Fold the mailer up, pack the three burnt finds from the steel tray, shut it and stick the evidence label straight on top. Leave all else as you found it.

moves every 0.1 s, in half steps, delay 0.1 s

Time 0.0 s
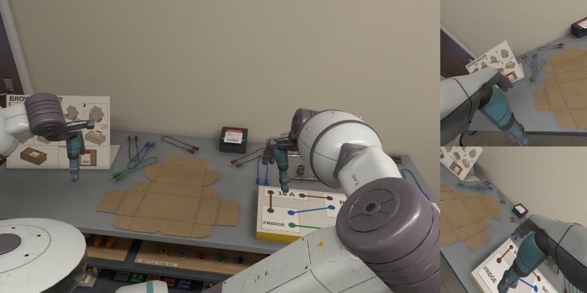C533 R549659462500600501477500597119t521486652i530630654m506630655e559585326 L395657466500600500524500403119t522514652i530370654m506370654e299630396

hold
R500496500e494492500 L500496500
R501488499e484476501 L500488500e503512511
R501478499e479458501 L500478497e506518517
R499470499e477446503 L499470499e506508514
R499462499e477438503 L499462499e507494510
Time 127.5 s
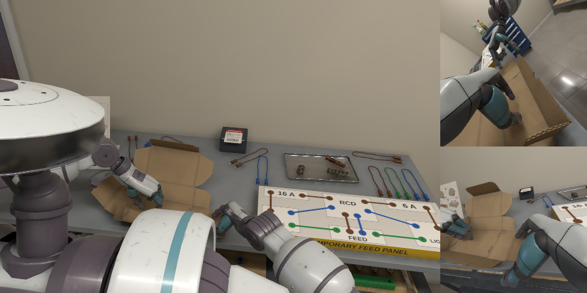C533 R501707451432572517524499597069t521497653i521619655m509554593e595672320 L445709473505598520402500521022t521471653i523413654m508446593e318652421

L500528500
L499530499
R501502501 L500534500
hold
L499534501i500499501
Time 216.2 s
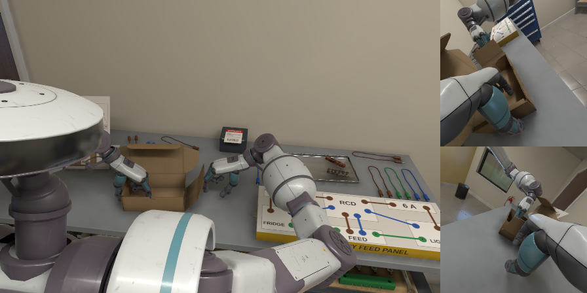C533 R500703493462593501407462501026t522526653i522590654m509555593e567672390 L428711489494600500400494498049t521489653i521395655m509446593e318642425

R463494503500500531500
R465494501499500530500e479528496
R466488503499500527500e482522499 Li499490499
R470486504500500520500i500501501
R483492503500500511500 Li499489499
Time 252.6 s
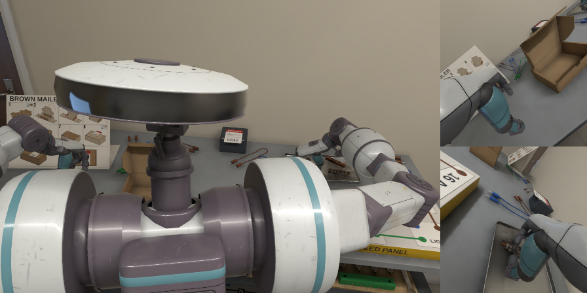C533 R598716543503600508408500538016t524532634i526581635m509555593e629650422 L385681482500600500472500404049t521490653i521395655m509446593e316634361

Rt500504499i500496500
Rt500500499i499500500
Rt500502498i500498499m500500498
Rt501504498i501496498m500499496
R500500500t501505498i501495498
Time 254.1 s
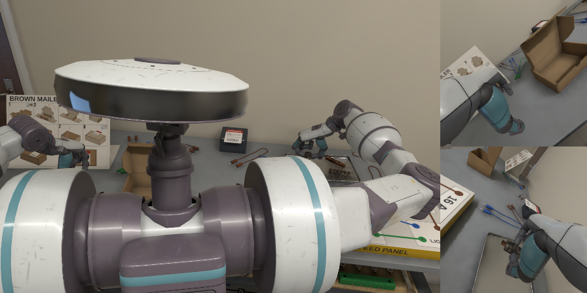C533 R598696543504600508408500538011t525535633i526578635m509555580e632642421 L385681482500600500472500404049t521490653i521395655m509446593e316634361

hold
hold
R455494472503496500500
R405488442507492499500e532488459
R383486428508488497500e532484456
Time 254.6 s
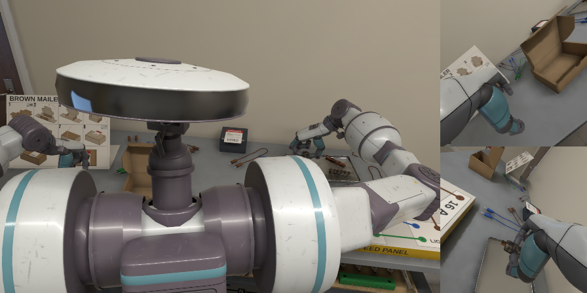C533 R591695539504599509407500537012t525535633i526578635m509555579e633642420 L385681482500600500472500404049t521490653i521395655m509446593e316634361

R385486428507488499500
R385488431508488500500
R384490432508488500500
R385488431508488500500
R385486431507488501500e504498496
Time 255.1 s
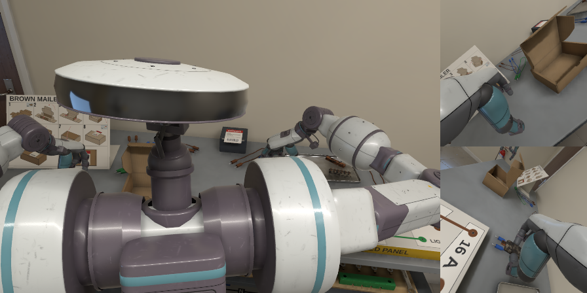C533 R561692521505598518404500527012t525535633i526578635m509555579e639640411 L385681482500600500472500404049t521490653i521395655m509446593e316634361

R384488429507488501500e499500504
R385486431508488500500
R387486432508488500500
R387488432507488499500
R387488432507488499500
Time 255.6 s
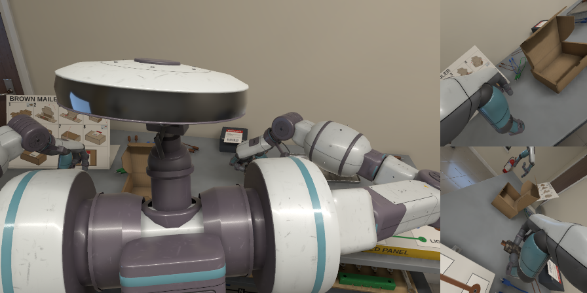C533 R530688503504596526401500516012t525535633i526578635m509555579e638641412 L385681482500600500472500404049t521490653i521395655m509446593e316634361

R387488432508488500500
R387490438508488500500e458530545
R385490445507490501500
R380496462506492503500
R376502480506496506500
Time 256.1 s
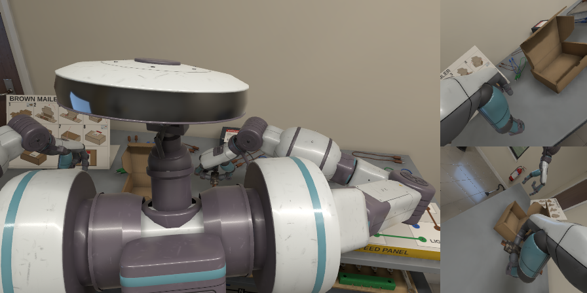C533 R499685487502594534400500507011t525535633i526578635m509555579e628650424 L385681482500600500472500404049t521490653i521395655m509446593e316634361

R373504494507500507500
R371506502507500510500
R370508503507500510500e395550557
R373508503508500508500
R383510510507500510500
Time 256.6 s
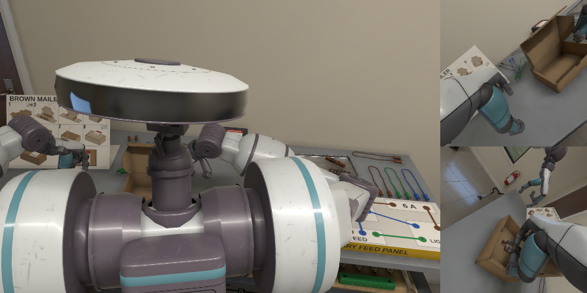C533 R461687487495592540400492506011t525535633i526578635m509555579e596667444 L385681482500600500472500404049t521490653i521395655m509446593e316634361

R398516517506500514500
R422526527504500518500
R448536533501500518500
R470546533499500513500
R484556527494498506500
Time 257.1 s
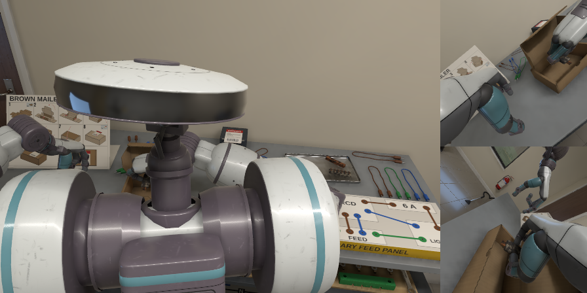C533 R441693493485590542402480506011t525535633i526578635m509555579e582676445 L385681482500600500472500404049t521490653i521395655m509446593e316634361

R496562521492498503500
R501562518490498501500
R503556514490498501500
R501546513493498501500
R500538508496498501500
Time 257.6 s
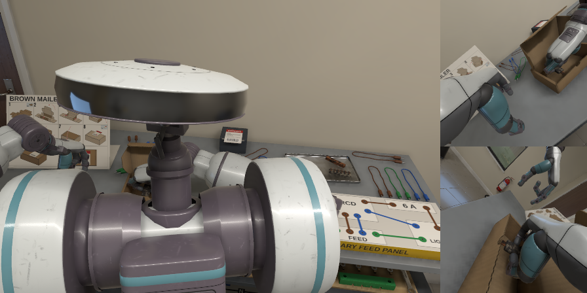C533 R440709497482592534402479506011t525535633i526578635m509555579e581680443 L385681482500600500472500404049t521490653i521395655m509446593e316634361

R500532506496500501500
R500522503497500500500
R501514501
hold
Rt499504499i501493497m500501499
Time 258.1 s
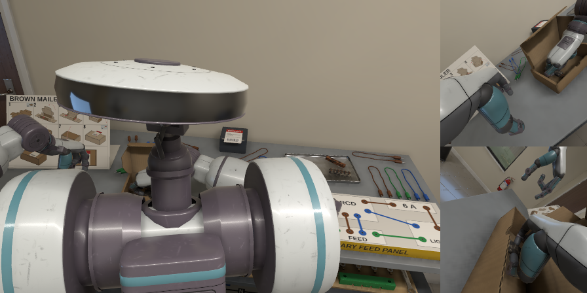C533 R440715499482593531402479506011t525535633i526579635m509555579e580682442 L385681482500600500472500404049t521490653i521395655m509446593e316634361

hold
hold
R500502500501500499500t500502500i501496499
R499504499t501500500i501500500m500499501
Rt501499500i500501500
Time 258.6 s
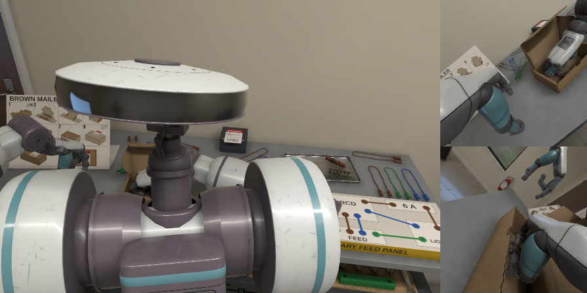C533 R440715498483593532402480506012t524535633i527579635m509556579e580682442 L385681482500600500472500404049t521490653i521395655m509446593e316634361

R500502500
R500500500t501498500i500500499
R500496500501500501500t501498500i500501499
R500486497503500500500t500494501i499505500
R501472496506500500500t500493501i499507500m500499506
